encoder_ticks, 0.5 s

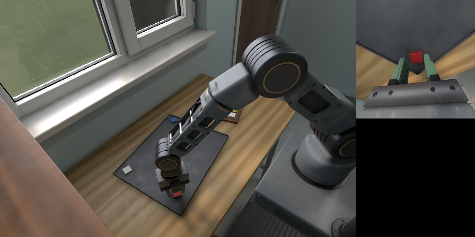R joints -44 40 102 0 38 76, 394 325 47, 0 0 -100, -53 -85 0, 37. Torso joints 479. Base. Camera 106 545 689, 54 -51 -67, -75 -66 -9
1545,2508,3203,2052,2482,2910,37,479,0,0,2048

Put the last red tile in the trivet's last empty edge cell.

1546,2533,3204,2052,2456,2915,37,479,0,0,2048
